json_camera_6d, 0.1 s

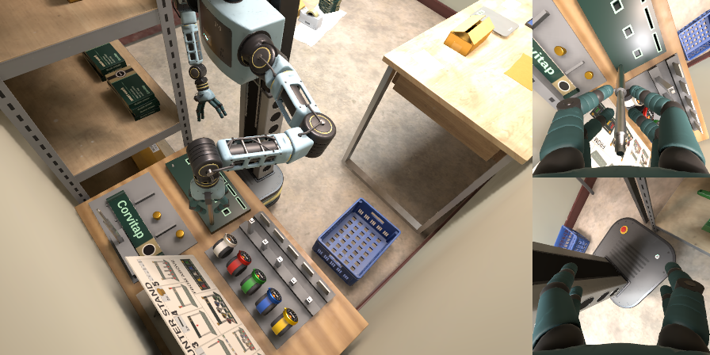R -271 -305 1679, 23 88 42, -92 5 40, 112, tips 19 -66 131, 19 66 131, -19 66 131, -19 -66 131. L -154 73 922, -9 52 85, 99 -6 14, 20, tips 18 18 131, 19 -18 131, -19 -18 131, -19 18 131. Base. Camera 1880, 9 -52 -85
{"right": {"position": [-0.271, -0.305, 1.679], "rotation": [-0.329, 0.473, -0.817, -0.916, 0.052, 0.399], "gripper": 0.112, "thumb": [0.019, -0.066, 0.131], "index": [0.019, 0.066, 0.131], "middle": [-0.019, 0.066, 0.131], "ring": [-0.019, -0.066, 0.131]}, "left": {"position": [-0.154, 0.073, 0.922], "rotation": [-0.125, -0.850, 0.512, 0.988, -0.061, 0.140], "gripper": 0.020, "thumb": [0.018, 0.018, 0.131], "index": [0.019, -0.018, 0.131], "middle": [-0.019, -0.018, 0.131], "ring": [-0.019, 0.018, 0.131]}, "base": [0.000, 0.000, 0.000]}

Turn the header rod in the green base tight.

{"right": {"position": [-0.271, -0.305, 1.679], "rotation": [-0.328, 0.472, -0.818, -0.916, 0.051, 0.398], "gripper": 0.112, "thumb": [0.019, -0.066, 0.131], "index": [0.019, 0.066, 0.131], "middle": [-0.019, 0.066, 0.131], "ring": [-0.019, -0.066, 0.131]}, "left": {"position": [-0.143, 0.068, 0.925], "rotation": [-0.731, -0.613, 0.301, 0.677, -0.594, 0.435], "gripper": 0.020, "thumb": [0.018, 0.018, 0.131], "index": [0.019, -0.017, 0.131], "middle": [-0.019, -0.018, 0.131], "ring": [-0.019, 0.018, 0.131]}, "base": [0.000, 0.000, 0.000]}
